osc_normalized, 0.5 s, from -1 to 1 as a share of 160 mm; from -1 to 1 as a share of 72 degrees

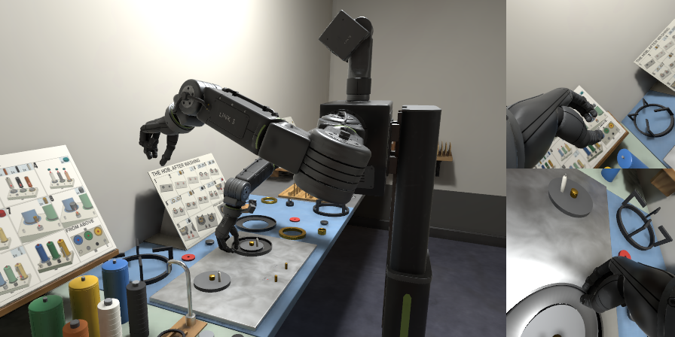R 429 4 24, -23 -29 -93, 59 72 -37, 4, tips 12 29 104, 19 45 104, 4 46 104, -9 36 47, -18 35 42. L 439 381 400, 34 -9 -94, -91 24 -35, 22, tips 13 -22 104, 20 -56 105, 5 -56 105, -8 -34 55, -18 -33 50. Base. Camera -61 1082 555, 35 -91 -21, -93 -36 0

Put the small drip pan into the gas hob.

[0.001, 0.001, 0.181, 0.000, 0.000, 0.000, 0.80, 0.000, 0.000, 0.000, 0.000, 0.000, 0.000, -0.006, 0.008, 0.001, 0.000, 0.000, 0.000, 0.000, 0.000, 0.000, 0.000, 0.000, 0.000, 0.000, 0.000, 0.000, 0.47, 0.000, 0.000, 0.000, 0.000, 0.000, 0.000, 0.000, 0.000, 0.000, 0.000, 0.000, 0.000, 0.000, 0.000, 0.000, 0.000, 0.000, 0.000]
